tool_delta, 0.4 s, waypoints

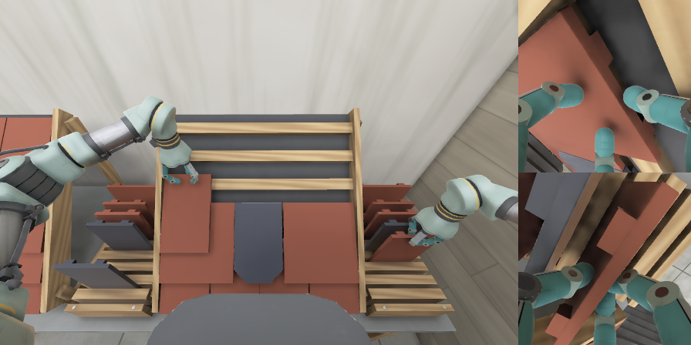R 519 578 302, 0 100 0, 0 0 -100, 6, tips 0 -18 146, 4 4 146, -8 5 144. L -254 438 462, 0 99 10, 1 -10 99, 40, tips 0 26 145, 25 -14 147, -25 -15 147. Base. Head 0 42. Camera 1541, 0 67 74, 100 0 0

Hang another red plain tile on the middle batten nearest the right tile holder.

R499498491500500500519t500528484i472481471m528484475 L501499489501500500506t500511502i500500500m500500500 B500501500 E500500
